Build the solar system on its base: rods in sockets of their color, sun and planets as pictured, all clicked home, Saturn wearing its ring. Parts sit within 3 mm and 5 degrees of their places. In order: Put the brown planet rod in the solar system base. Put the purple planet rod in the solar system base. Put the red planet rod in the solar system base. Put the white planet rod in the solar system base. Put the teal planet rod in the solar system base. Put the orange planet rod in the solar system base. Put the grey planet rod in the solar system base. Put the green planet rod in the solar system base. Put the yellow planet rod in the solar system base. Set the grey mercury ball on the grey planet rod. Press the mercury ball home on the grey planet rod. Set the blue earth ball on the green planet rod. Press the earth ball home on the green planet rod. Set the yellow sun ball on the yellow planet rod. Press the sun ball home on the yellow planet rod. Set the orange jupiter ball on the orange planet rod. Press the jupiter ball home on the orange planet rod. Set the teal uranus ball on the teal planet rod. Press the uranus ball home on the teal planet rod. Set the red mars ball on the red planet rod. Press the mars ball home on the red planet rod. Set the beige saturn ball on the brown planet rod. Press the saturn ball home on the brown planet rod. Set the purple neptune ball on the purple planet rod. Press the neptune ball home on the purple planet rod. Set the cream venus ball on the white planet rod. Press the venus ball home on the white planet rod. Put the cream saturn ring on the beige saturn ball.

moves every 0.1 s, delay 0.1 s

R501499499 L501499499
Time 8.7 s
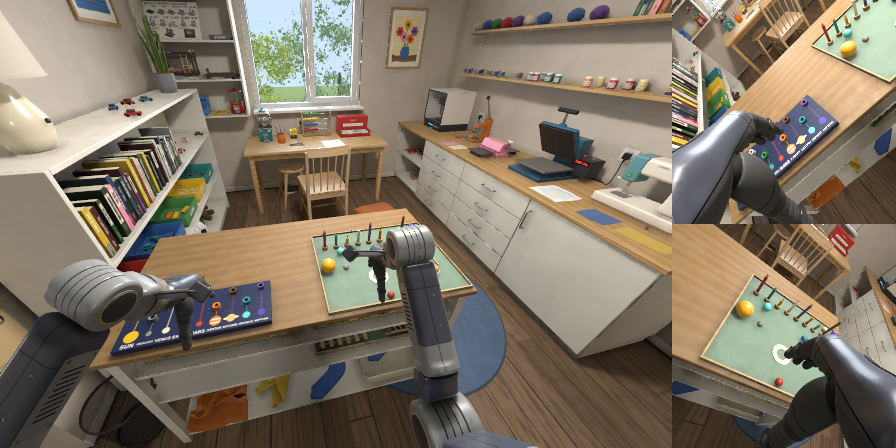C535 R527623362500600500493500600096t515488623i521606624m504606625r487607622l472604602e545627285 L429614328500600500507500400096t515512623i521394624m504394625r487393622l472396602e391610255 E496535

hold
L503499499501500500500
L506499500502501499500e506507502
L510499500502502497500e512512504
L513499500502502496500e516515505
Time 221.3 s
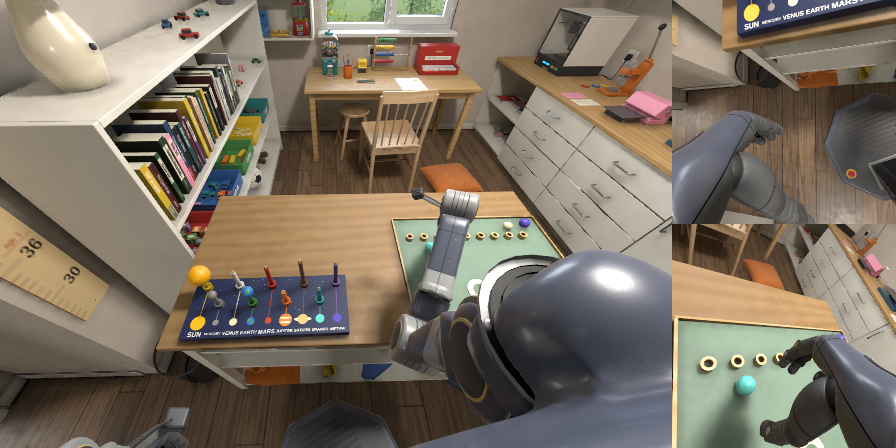C548 R588650374500600500565500576066t515506624i524587625m507587625r490540566l479539560e541633291 L436651242532585458550447432096t515512623i521394624m504394625r487393622l472396602e470628190 E474548

R556501490500513500500
R556501490500514500500
R556502491500514499500
R556502491500514499500
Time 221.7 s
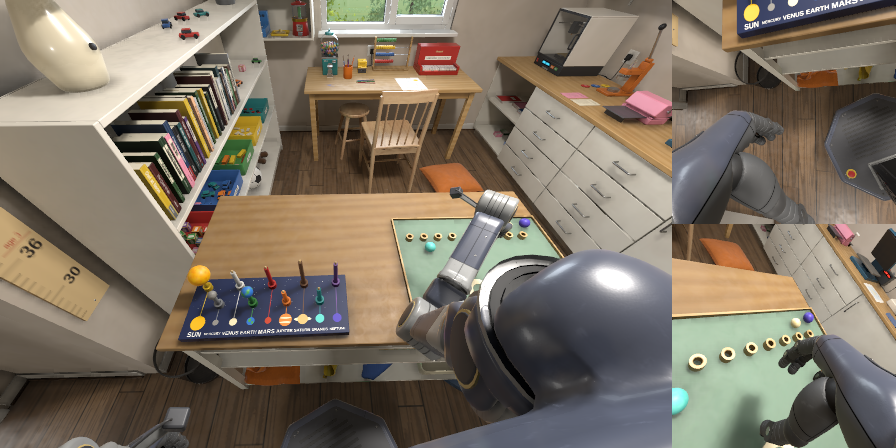C548 R613651371499600500580500560066t515506624i524587625m507587625r490540566l479539560e547630299 L436651242532585458550447432096t515512623i521394624m504394625r487393622l472396602e470628190 E474548

R556501490500514499500
R556501490500514499500
R555501490501513499500
R555501490501513500500
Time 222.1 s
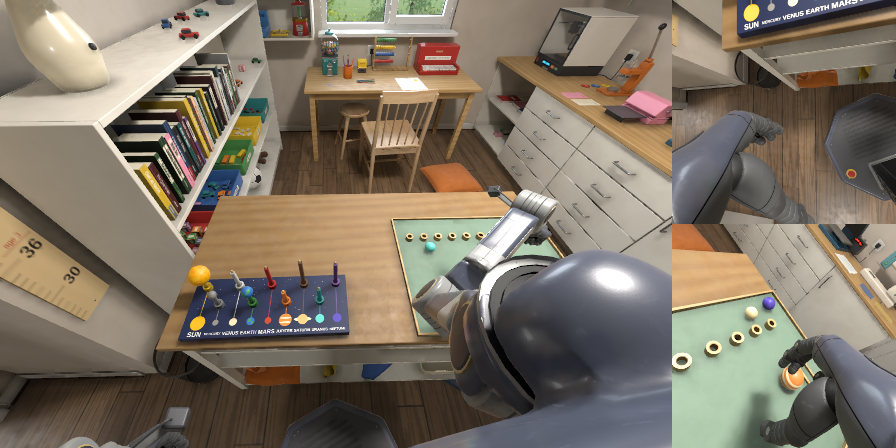C548 R639652367500600500591500542066t515506624i524587625m507587625r490540566l479539560e557623308 L436651242532585458550447432096t515512623i521394624m504394625r487393622l472396602e470628190 E474548

R552508491500513500500
R547519492500512499500
R533524494500509499500
R515523497
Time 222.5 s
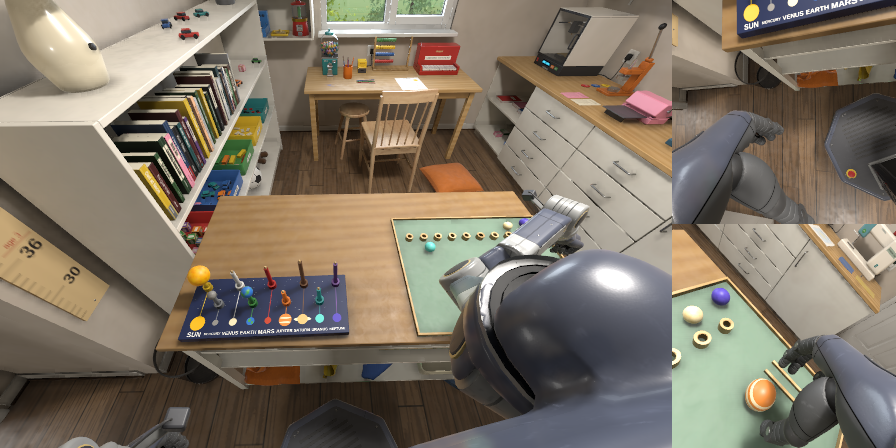C548 R659660363499600500597501526066t515506624i524587625m507587625r490540566l479539560e570615312 L436651242531585458550447432096t515512623i521394624m504394625r487393622l472396602e470628190 E474548

R503517499
R499507499501500499500
hold
hold
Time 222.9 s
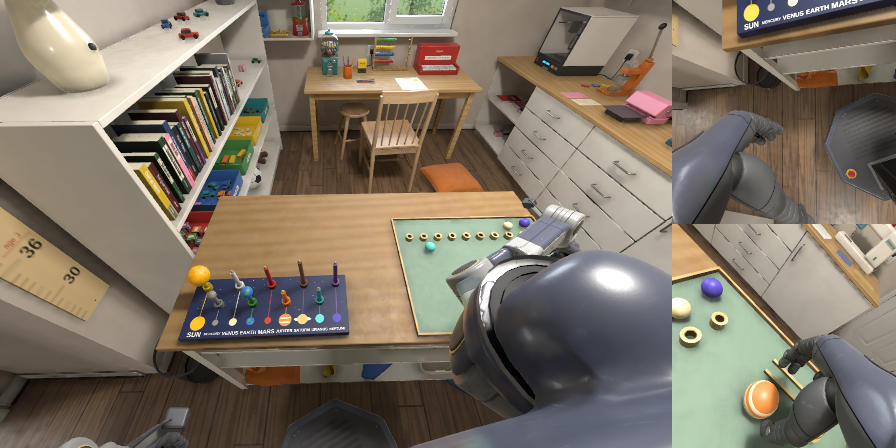C548 R660664363500600501597500525066t515506624i524587625m507587625r490540566l479539560e570615311 L435651242532585458550447432096t515512623i521394624m504394625r487393622l472396602e470628190 E474548

hold
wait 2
R498499499
hold
hold
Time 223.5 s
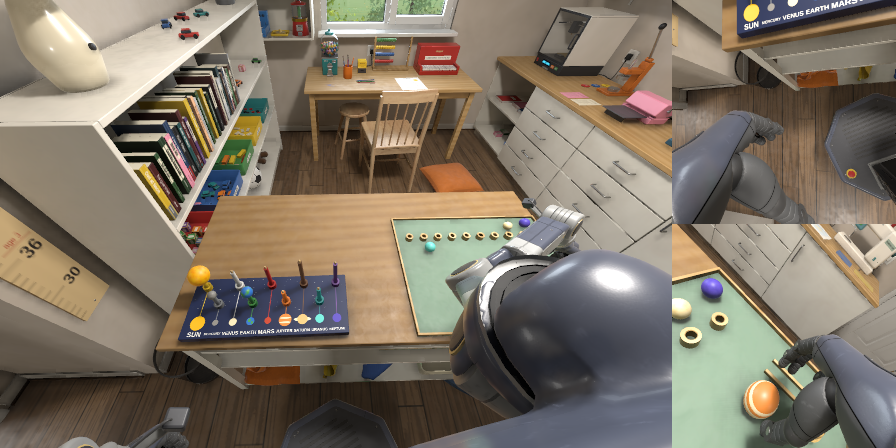C548 R660665363500600501597500525066t515506624i524587625m507587625r490540566l479539560e570616311 L435651242531585458550447432096t515512623i521394624m504394625r487393622l472396602e470628190 E474548

hold
R499506498
R498512498
R498516499
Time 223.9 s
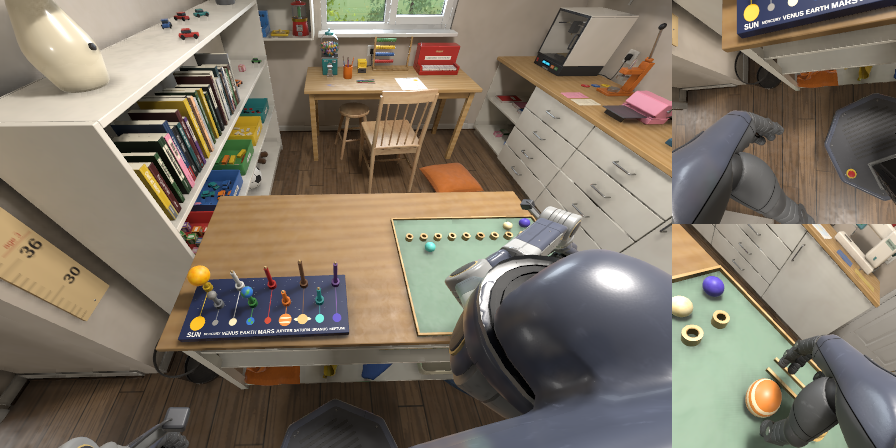C548 R659668363500600501597500525066t515506624i524587625m507587625r490540566l479539560e570616310 L435651242531585458550447432096t515512623i521394624m504394625r487393622l472396602e470628190 E474548

R499517499500500499500
R500516498
R500513498
R500507499
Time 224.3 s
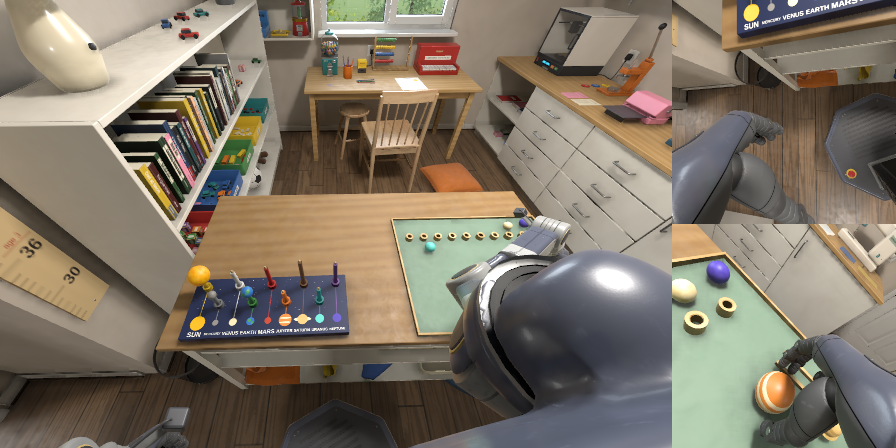C548 R659675363500600500597500525066t515506624i524587625m507587625r490540566l479539560e571617309 L435651242532585458550447432096t515512623i521394624m504394625r487393622l472396602e470628190 E474548

R499501499
hold
Rt500505500i500496500m500496500
Rt500506500i500495500m500495500
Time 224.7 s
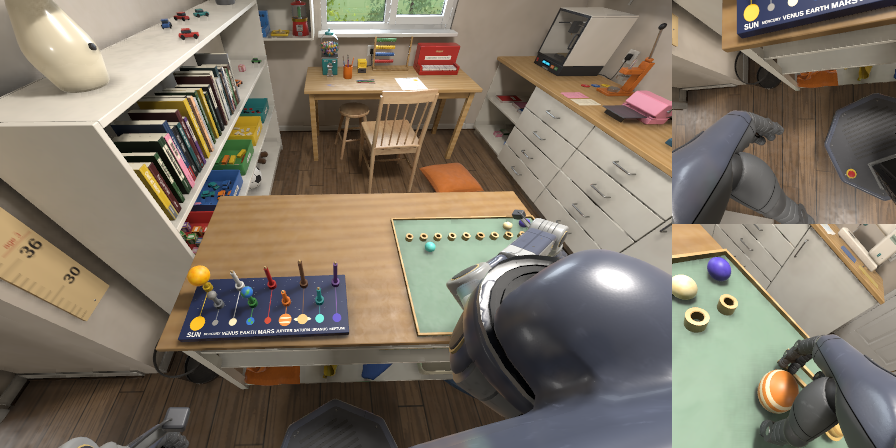C548 R659675363500600500597500525064t515507624i524587625m507586625r490540566l479539560e571617309 L435651242532585458550447432096t515512623i521394624m504394625r487393622l472396602e470628190 E474548

Ri500495500m500495500
Rt500505500i500495500m500495500
Rt500504500i500495500m500495500
Rt500504500i500495500m500495500
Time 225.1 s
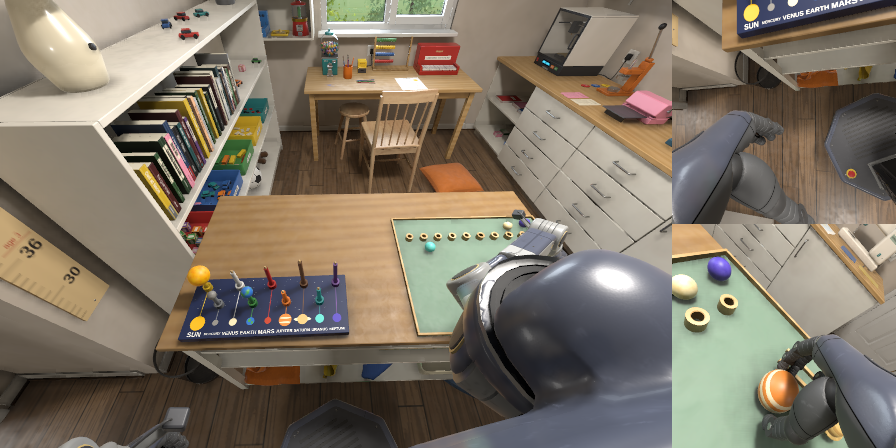C548 R659675363500600500597500525051t515514624i524580625m506580625r490540566l479539560e571617309 L435651242531585458550447432096t515512623i521394624m504394625r487393622l472396602e470628190 E474548

Rt500504500i500495500m500495500
Rt500504500i500495500m500495500
Rt500501500i500499500m500499500
Rt500506499i500498499m500498499r500500499l500500499
Rt501510499i499497500m500497499r500500497l500500497
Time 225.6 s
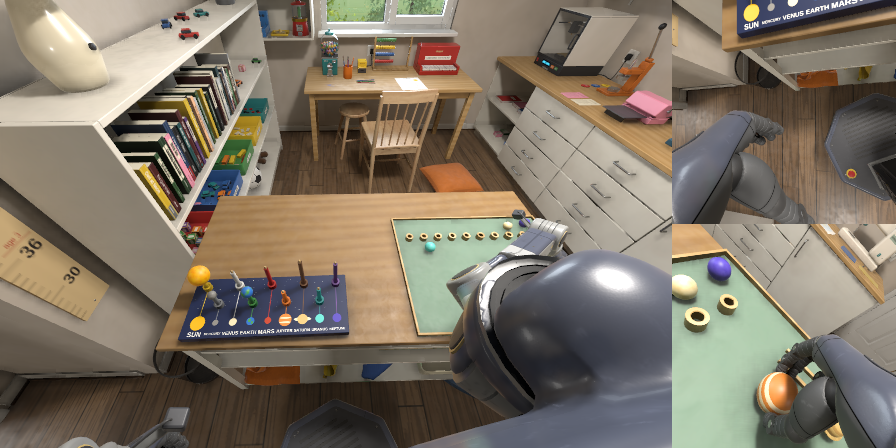C548 R659675363500600500597500525046t515515624i524577625m506576625r490540566l479539559e571617309 L435651242531585458550447432096t515512623i521394624m504394625r487393622l472396602e470628190 E474548

Rt501512498i499495499m500495498
R500498499t501511499r500500497l501500497
R500493499t500512499i500493499m500493499r500500497l501501497
R500486499r500500497
R499479499r500500497l500500498
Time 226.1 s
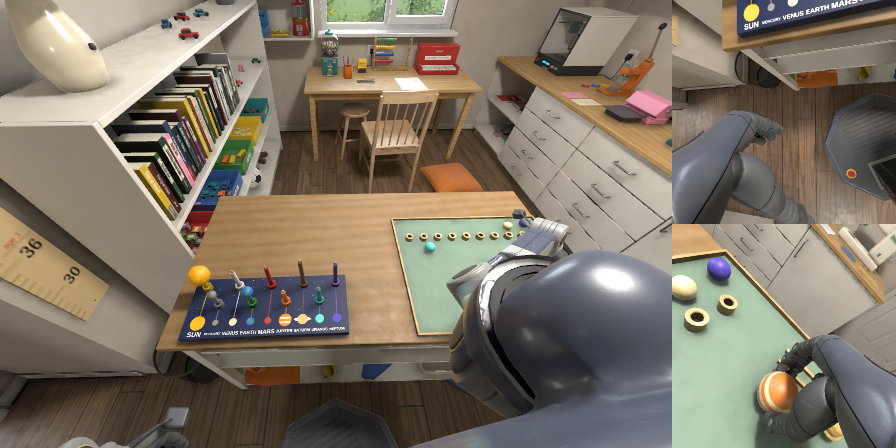C548 R659674363500600500597500525045t515516624i524576625m507576625r490540562l479540555e570617309 L435651242531585457550447432096t515512623i521394624m504394625r487393622l472396602e470628190 E474548

R499475499r500500497l500500498
R499477499
R500483499t501512498r500501497l500501498
R500491499
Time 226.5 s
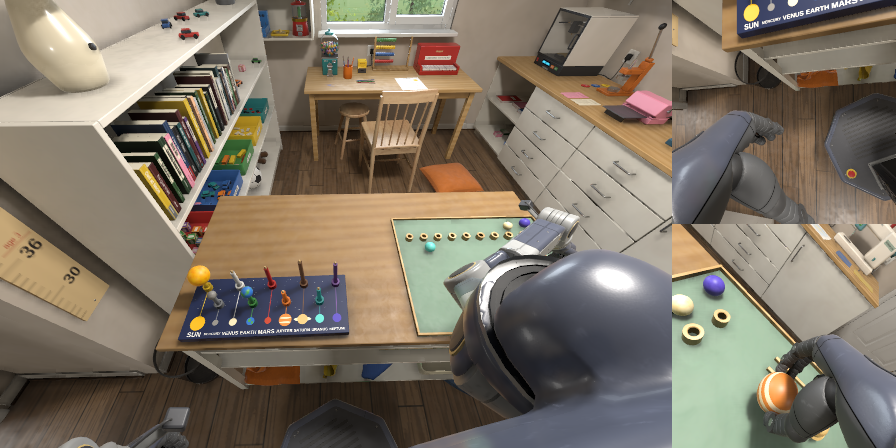C548 R659664363500600500597499525045t515516625i524575625m507576626r491540559l479540553e569616311 L435651242532585458550447432096t515512623i521394624m504394625r487393622l472396602e470628190 E474548

R500496499
Rr499501499l500501499
hold
R498499499
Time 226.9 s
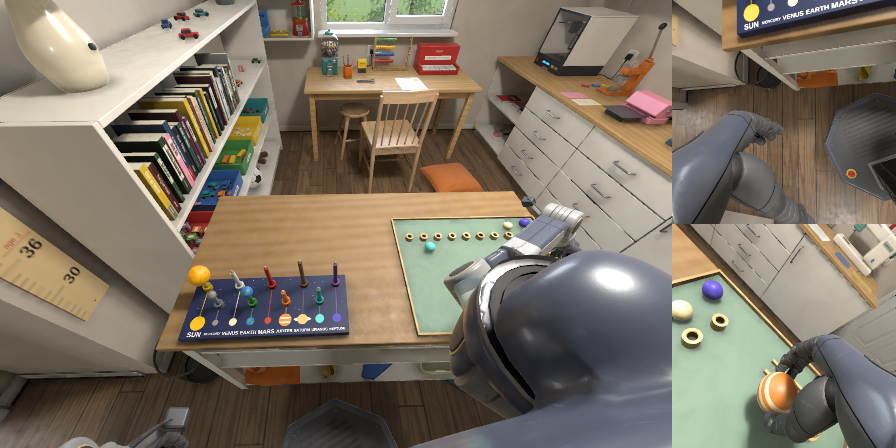C548 R659663363500600500597500525044t515516624i524576625m507576626r490542556l478541551e570616311 L435651242531585457550447432096t515512623i521394624m504394625r487393622l472396602e470628190 E474548

R491497500500498500500r500502499l500501500
R481495501500495500500
R467493503500490500500
R455491506500486500500
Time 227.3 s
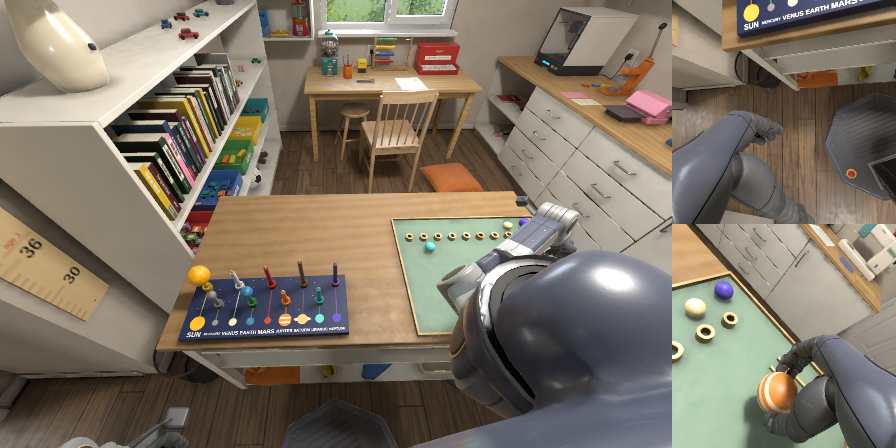C548 R649659364500600500594500534044t515516624i524576625m507576626r490543556l478542551e562618308 L435649241532585458551447432096t515512623i521394624m504394625r487393622l472396602e469626189 E474548

R449490507500484500500
R448489507500484501500
R448489506500484501500
R448490506500484500500
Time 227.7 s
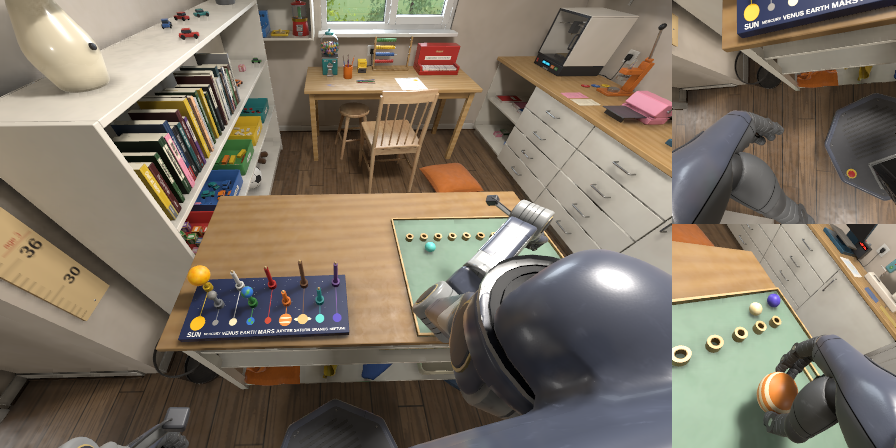C548 R628657368500600501584499555044t515516624i524576625m507576626r490543556l478542551e552628301 L436651242531585457550447432096t515512623i521394624m504394625r487393622l472396602e470628190 E474548

R447490506499484500500
R447490505499484501500
R447490503500484501500
R447489502500484501500
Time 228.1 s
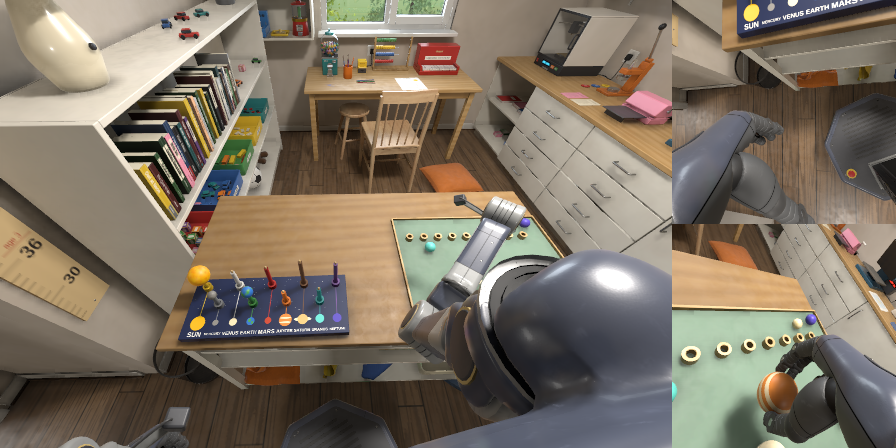C548 R605653370501600500568499574044t515516624i524576625m507576626r490543556l478542551e545632293 L436651242531585457550447432096t515512623i521394624m504394625r487393622l472396602e470628190 E474548

R447489500500484501500
R447490498500485501500
R448490497500485501500
R448490496500485500500
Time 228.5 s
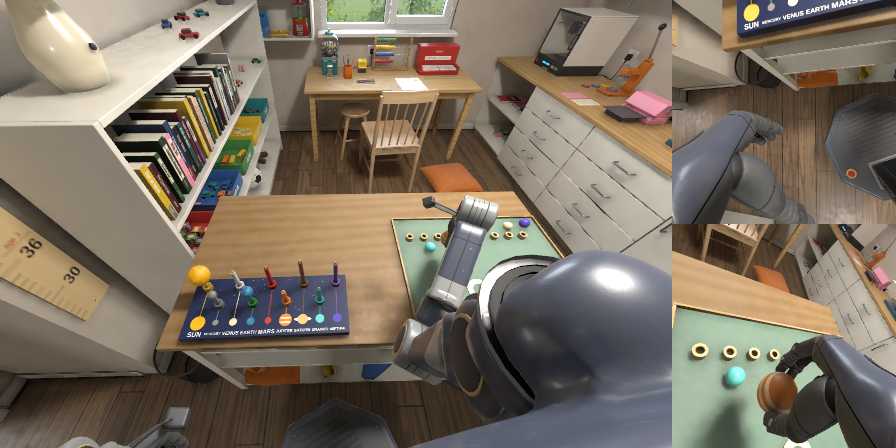C548 R581648370500600500548500588044t515516624i524576625m507576626r490543556l478542551e541635285 L436651242531585457550447432096t515512623i521394624m504394625r487393622l472396602e470628190 E474548

R448490494500485500500
R448491492500485501500
R448491490500485501500
R449490489500485501500
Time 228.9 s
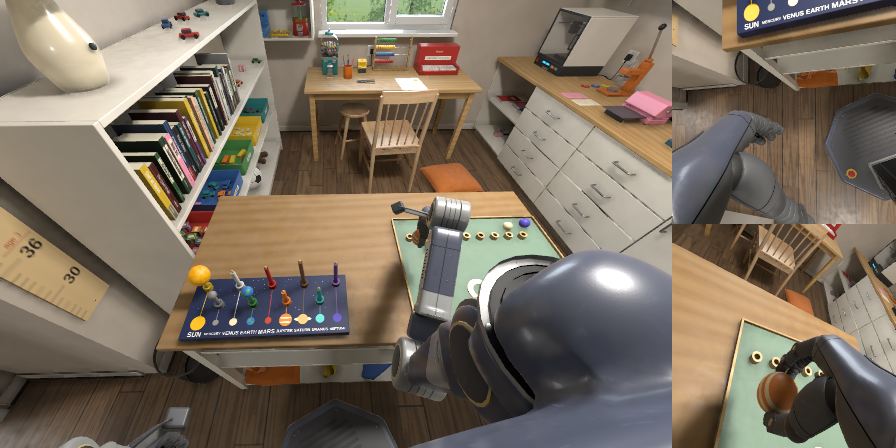C548 R557644367500600501526499596044t515516624i524576625m507576626r490543556l478542551e540636279 L436651242532585457550447432096t515512623i521394624m504394625r487393622l472396602e470628190 E474548

R450490487499486500500
R449491486499486500500
R450491485500486501500
R451491483500487501500
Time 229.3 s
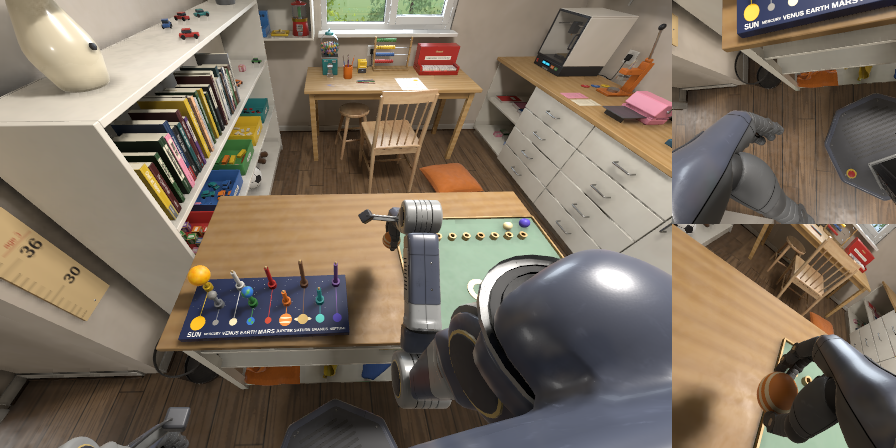C548 R535640361500600500505500600044t515516624i524576625m507576626r490543556l478542551e539637275 L436651243532585457550447432096t515512623i521394624m504394625r487393622l472396602e470628190 E474548

R451491481500487501500t502512498i498495499
R451491480500487501500
R452492479500487500500
R452492479500487500500
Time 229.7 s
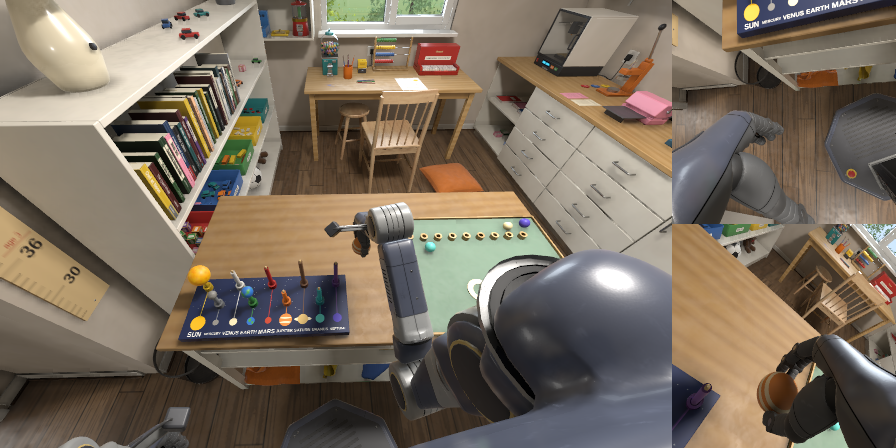C548 R513637353500600500484500599045t516516624i523576625m507575626r490543556l478542551e539637274 L436651243532585458550447432096t515512623i521394624m504394625r487393622l472396602e470628190 E474548

R452491479500487501500
R452491479500487501500
R452492479499487500500
R452492479499487500500t499512498m500494498
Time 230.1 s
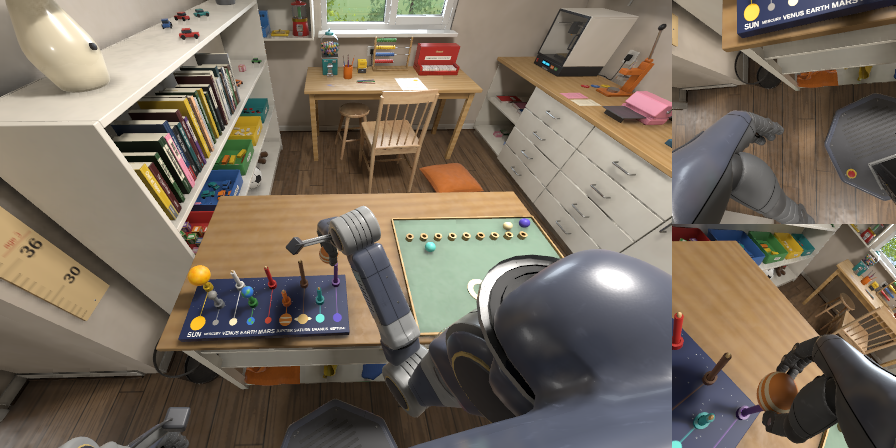C548 R491633344500600500465500594045t516516624i523576625m506575626r490543556l478542551e536636278 L436651242532585458550447432096t515512623i521394624m504394625r487393622l472396602e470628190 E474548

R453491479500488501500
R454494479500488501500
R458505480500488500500
R465517484500490500500
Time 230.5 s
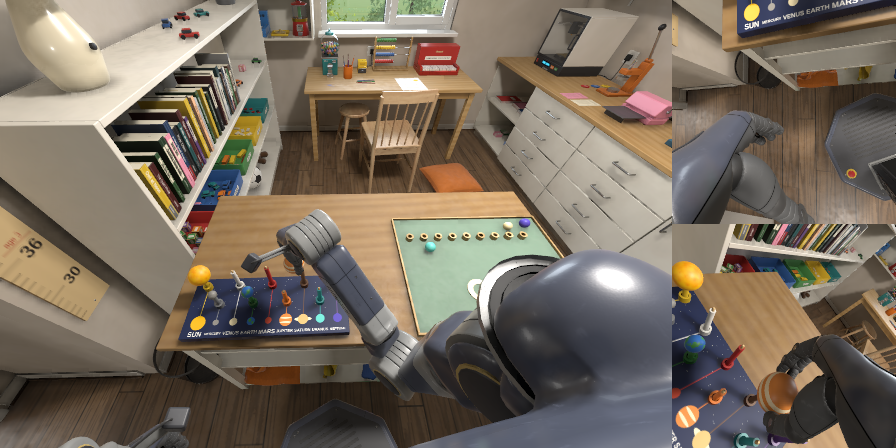C548 R470632335501600500448500585045t515516624i523576625m506575625r490543556l478542551e531635282 L436651242532585458550447432096t515512623i521394624m504394625r487393622l472396602e470628190 E474548

R479521490500494501500
R493519496
R500511499
hold
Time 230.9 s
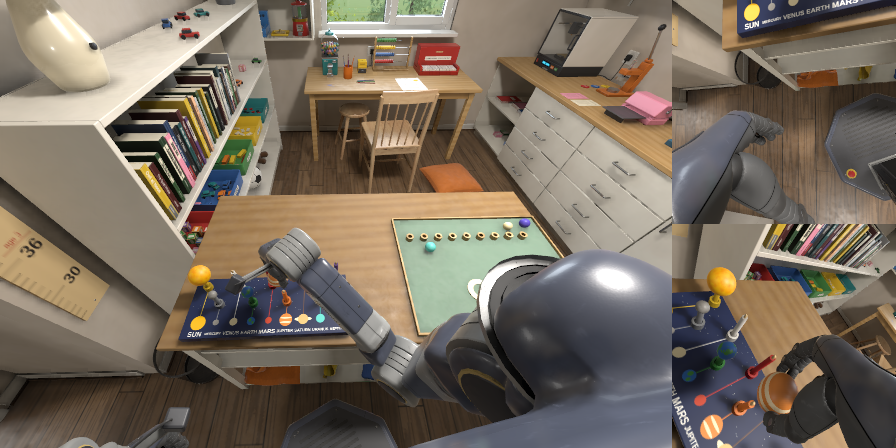C548 R464640332500600500443500582045t515516624i523576625m506575625r490543556l478542551e533636279 L436651242532585458550447432096t515512623i521394624m504394625r487393622l472396602e470628190 E474548

hold
hold
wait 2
R502500499
hold
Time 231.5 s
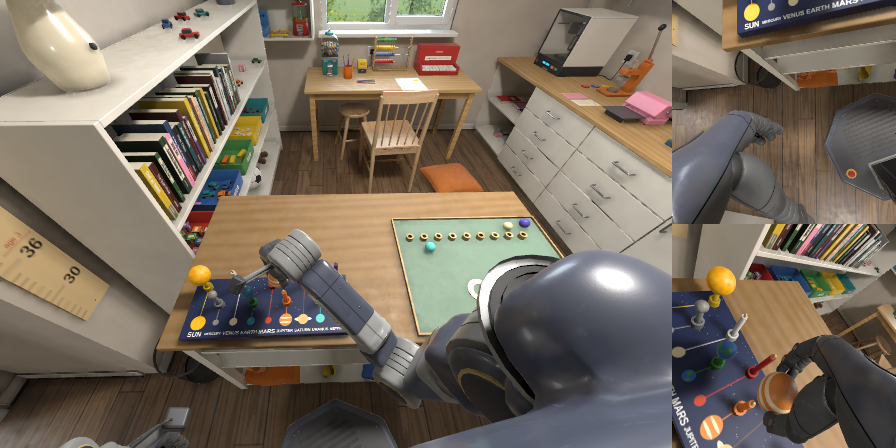C548 R465640332500600500443500582045t515516624i523576625m506575625r490543556l478542551e533636279 L436651242532585458550447432096t515512623i521394624m504394625r487393622l472396602e470628190 E474548

hold
hold
R501504499
R501511499
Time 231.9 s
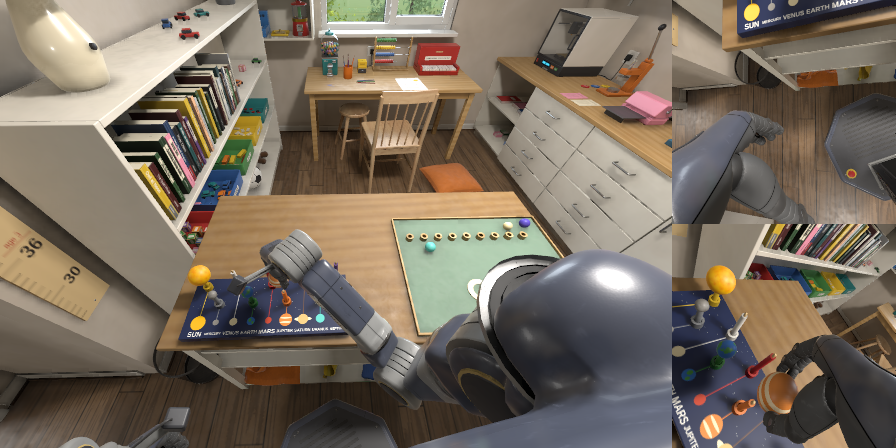C548 R465641332500600500443500582045t515516624i523576625m506575625r490543556l478542551e533636278 L436651243532585458550447432096t515512623i521394624m504394625r487393622l472396602e470628190 E474548

R501518499t499512499i500495500
R501522498
R501520499
R501515499
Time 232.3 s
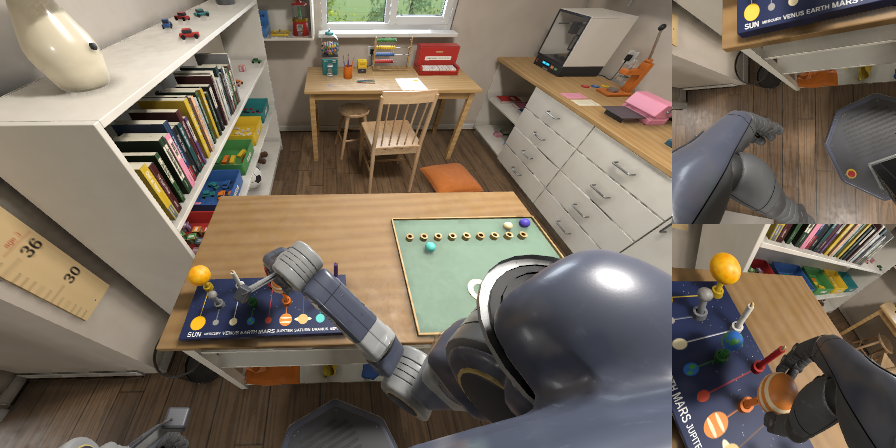C548 R465650332500600500443500582045t514516625i524576626m507576625r490543556l478542551e537637274 L436651242532585458550447432096t515512623i521394624m504394625r487393622l472396602e470628190 E474548

R501511499
R501508499
R501504499
hold
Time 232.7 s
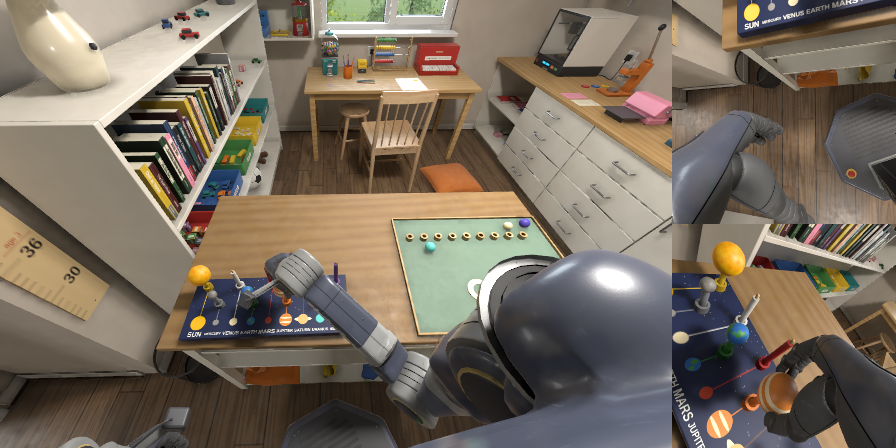C548 R465654332500600500443500582045t514516625i524576626m507576625r490543556l478542551e539637272 L436651242532585458550447432096t515512623i521394624m504394625r487393622l472396602e470628190 E474548

hold
Rt501506499i500497499m500497499
Rt500499500i500499500m500499500
Rt500498500i500502500m500501500
Rt500498500i500503500m500503500
Rt500498500i500504500m500504500
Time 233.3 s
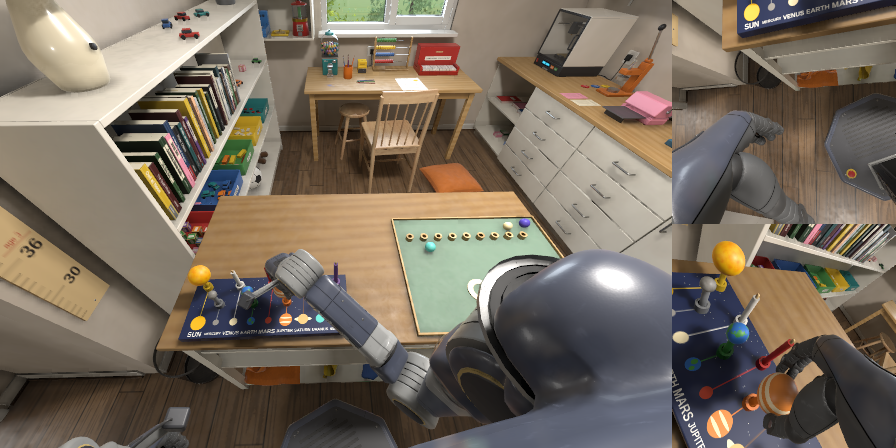C548 R465654332500600500443500582049t514514625i524577625m507577625r490543556l478542551e539637272 L436651243532585458550447432096t515512623i521394624m504394625r487393622l472396602e470628190 E474548

hold
R500495500t501500500m500501500r500498504l501498502
R501487499l500499503
R502483499r500498507l501498506
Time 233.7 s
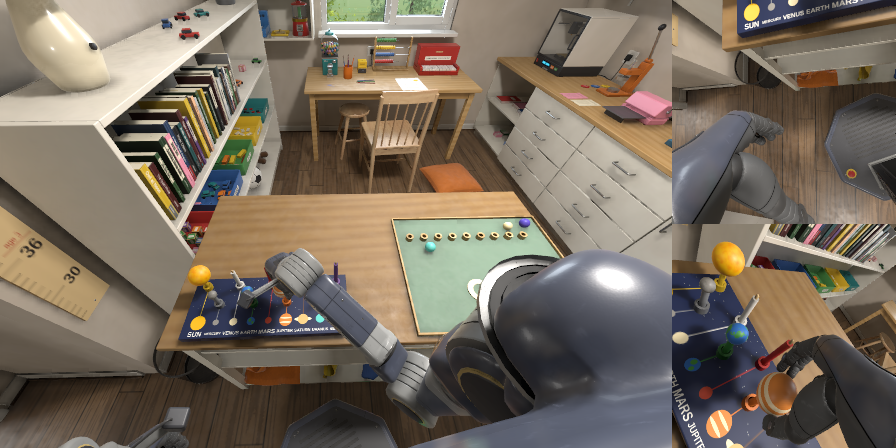C548 R465652332500600500443500583052t515513625i524580625m507580625r490542559l478541553e538637273 L436651243532585458550447432096t515512623i521394624m504394625r487393622l472396602e470628190 E474548

R502483499t500501500r500500504l500499504
R502487499r500500504
Rl500500502
R501498499r500500502
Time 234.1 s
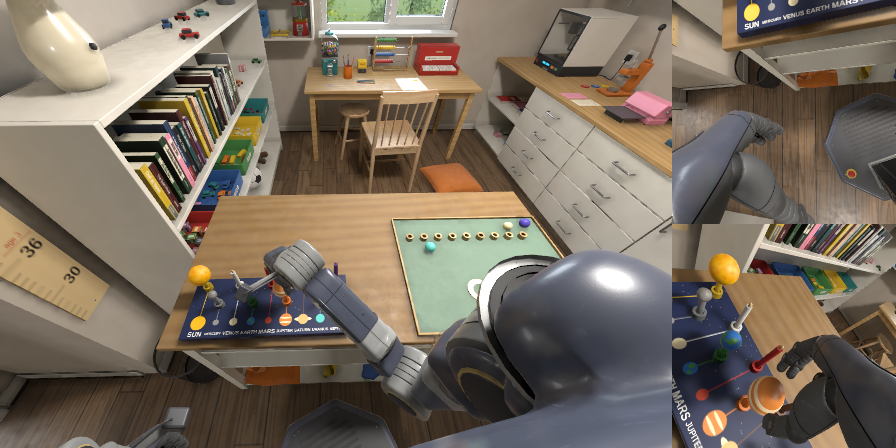C548 R466646332500600500443500582051t515514625i524580625m507580625r490541564l478540557e536637275 L436651243532585458550447432096t515512623i521394624m504394625r487393622l472396602e470628190 E474548

Rt500504500i500496500m500496500r500499502l501499503
Rt500512500i500488500m500488500r500499502
Rt500512500i500488500m500488500
Rt500511500i500487500m500488500
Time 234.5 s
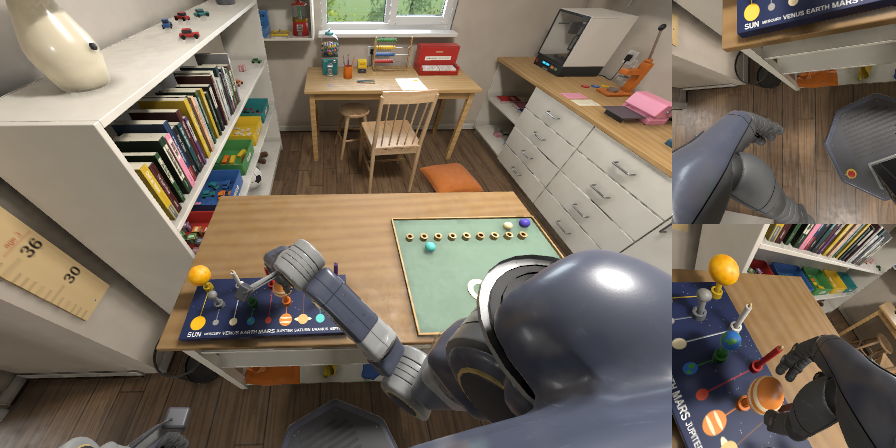C548 R466646332500600500443500582033t515523625i524570626m507570625r490540566l479539560e536637275 L436651243532585458550447432096t515512623i521394624m504394625r487393622l472396602e470628190 E474548

Ri500494500m500495500
Rt500504500i500495500m500495500
Rt500500499i500498500m500499500
Rt501509497i499494498m500495498r500500499l500501499
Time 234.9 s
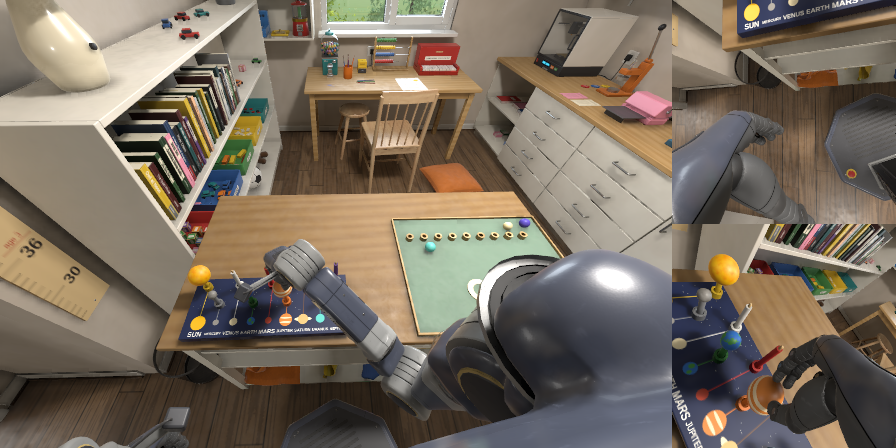C548 R466646332500600500443500582019t515529625i524563626m507563626r490540566l479539560e536637275 L436651243532585458550447432096t515512623i521394624m504394625r487393622l472396602e470628190 E474548

Rt500503500i500499500m500499500r499500500
R501503499t500507499i499497499m500496499r500500499
R501506499t501513496i499494498m499493497r500500497l500500498
R501507499t500498501i500502501m500502501r500500501l500500501
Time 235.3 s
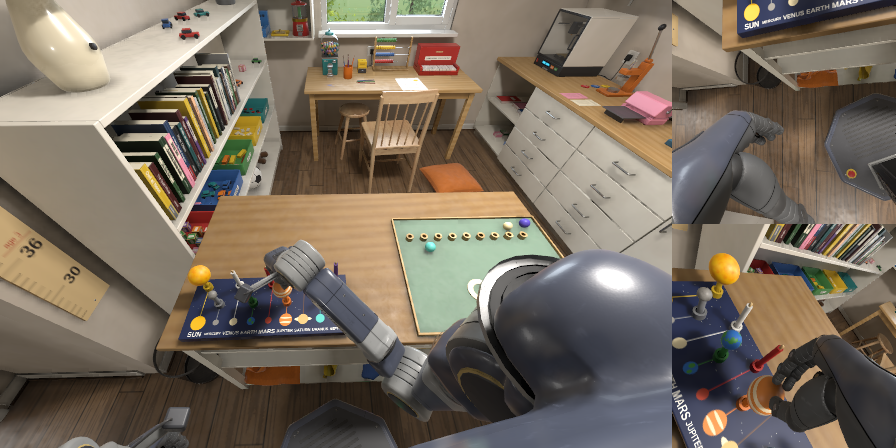C548 R466647332499600500443500582008t515535623i523559624m506559624r490540565l479540559e537637274 L436651242532585458550447432096t515512623i521394624m504394625r487393622l472396602e470628190 E474548

R501510498500500499500i501503501r500500501
R502514498t499493502i501503501
R501516498t499494501i500502500m500506502
R501518498t500495501i500501500m500507503
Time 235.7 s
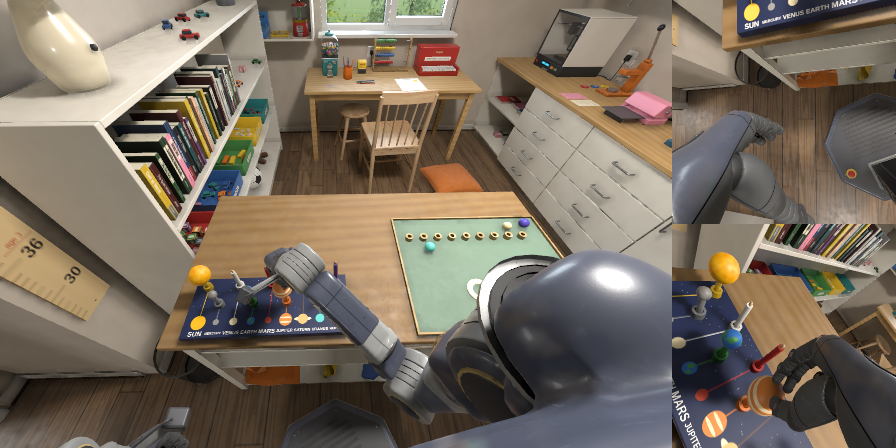C548 R465648333499600501444498583012t515533624i524562626m506558622r490540566l479539560e537637274 L436651243531585458550447432096t515512623i521394624m504394625r487393622l472396602e470628191 E474548

R501520498t500494502m500508504
R502521499m501509505
R501520499i500499500
R501512499t500495501i499500500m501508504
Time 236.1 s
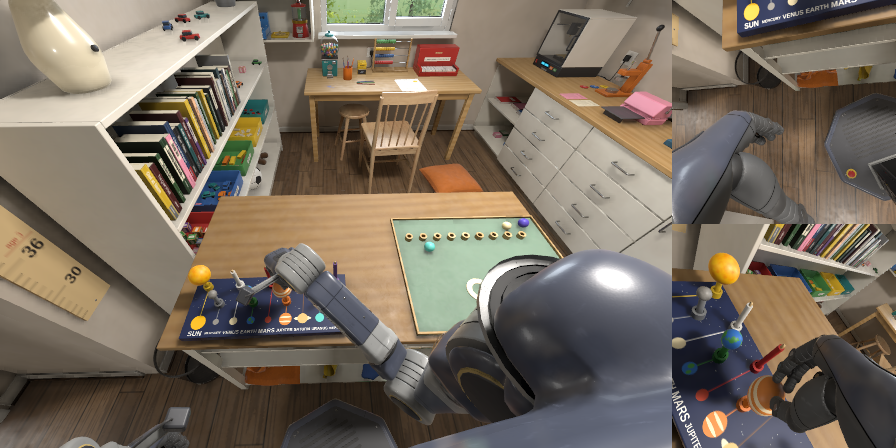C547 R464645333499600502444498583012t515534624i524563625m506558622r490540566l479539560e535634275 L434648243531585458550447431096t515512623i521394624m504394625r487393622l472396602e468625192 E474548

R501503499t500494501i500503500m500509503
R501499499t500495500i500505500m500510503
R500497499t500498500m500508503
Rt500490500i500510500m500512501
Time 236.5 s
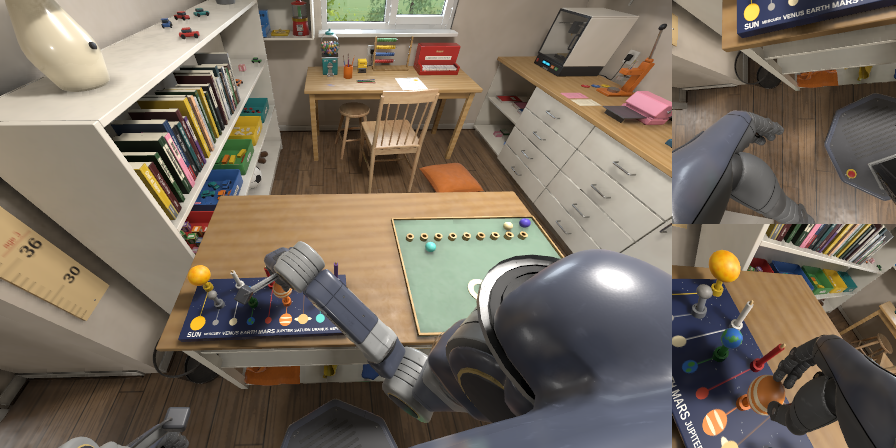C548 R466648332500600500443500582026t515526625i524567626m506567625r490540566l479539560e537637274 L436651242532585457550447432096t515512623i521394624m504394625r487393622l472396602e470628190 E474548

Rt500488500i500513500m500513500
Rm500510500
Ri500505500
hold
